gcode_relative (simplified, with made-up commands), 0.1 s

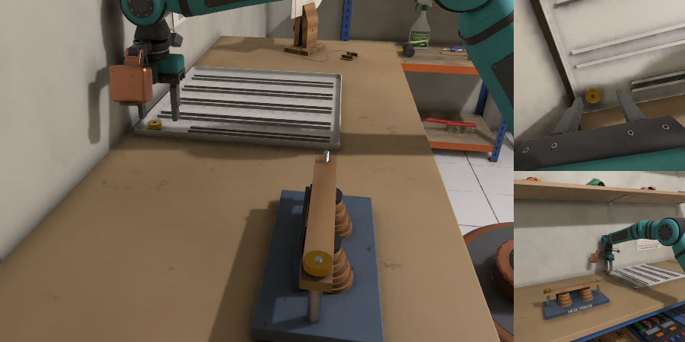R 955 92 840, 0 0 -100, -100 -3 0, 60. Camera 589 957 1213, 16 -86 -48, -98 -18 1

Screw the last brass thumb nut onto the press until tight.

G91 G1 X0.0 Y0.5 Z-2.1
